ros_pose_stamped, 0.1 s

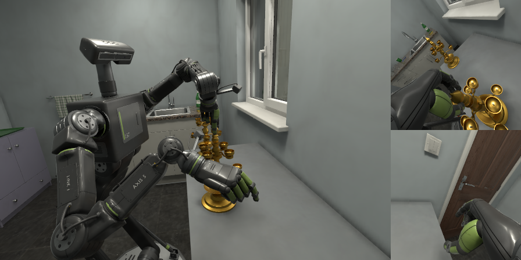R 553 -262 250, 43 16 -89, 86 -38 35, 41, tips 15 8 124, 15 85 125, 6 43 74, -10 40 66, -22 39 60. L 450 39 346, 0 0 -100, 10 -100 0, 26, tips 15 -26 124, 24 -67 126, 6 -67 126, -10 -40 66, -22 -39 60. Base. Camera 555 -708 572, -23 93 -28, 97 22 -8
right_pose: {position: {x: 0.5534, y: -0.2623, z: 0.2497}, orientation: {x: 0.799, y: 0.553, z: 0.230, w: 0.057}}
right_gripper: {position: 0.0411}
right_thumb: {thumb_x: 0.0148, thumb_y: 0.0083, thumb_z: 0.1244}
right_index: {index_x: 0.0147, index_y: 0.0854, index_z: 0.1252}
right_middle: {middle_x: 0.0060, middle_y: 0.0435, middle_z: 0.0739}
right_ring: {ring_x: -0.0098, ring_y: 0.0402, ring_z: 0.0659}
right_little: {little_x: -0.0216, little_y: 0.0388, little_z: 0.0596}
left_pose: {position: {x: 0.4501, y: 0.0387, z: 0.3457}, orientation: {x: -0.999, y: -0.048, z: 0.001, w: 0.001}}
left_gripper: {position: 0.0264}
left_thumb: {thumb_x: 0.0152, thumb_y: -0.0259, thumb_z: 0.1244}
left_index: {index_x: 0.0243, index_y: -0.0673, index_z: 0.1262}
left_middle: {middle_x: 0.0060, middle_y: -0.0675, middle_z: 0.1256}
left_ring: {ring_x: -0.0101, ring_y: -0.0400, ring_z: 0.0660}
left_little: {little_x: -0.0217, little_y: -0.0392, little_z: 0.0595}
base: {forward: 0.0000, left: 0.0000, turn_left: 0.000}

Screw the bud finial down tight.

right_pose: {position: {x: 0.5531, y: -0.2622, z: 0.2500}, orientation: {x: 0.799, y: 0.553, z: 0.230, w: 0.058}}
right_thumb: {thumb_x: 0.0147, thumb_y: 0.0086, thumb_z: 0.1244}
right_index: {index_x: 0.0147, index_y: 0.0856, index_z: 0.1252}
right_middle: {middle_x: 0.0058, middle_y: 0.0437, middle_z: 0.0735}
right_ring: {ring_x: -0.0098, ring_y: 0.0400, ring_z: 0.0652}
right_little: {little_x: -0.0214, little_y: 0.0388, little_z: 0.0596}
left_pose: {position: {x: 0.4497, y: 0.0389, z: 0.3457}, orientation: {x: -0.997, y: 0.071, z: 0.000, w: -0.002}}
left_gripper: {position: 0.0103}
left_thumb: {thumb_x: 0.0157, thumb_y: -0.0344, thumb_z: 0.1219}
left_index: {index_x: 0.0228, index_y: -0.0608, index_z: 0.1242}
left_middle: {middle_x: 0.0060, middle_y: -0.0635, middle_z: 0.1236}
left_ring: {ring_x: -0.0101, ring_y: -0.0404, ring_z: 0.0650}
left_little: {little_x: -0.0210, little_y: -0.0392, little_z: 0.0585}
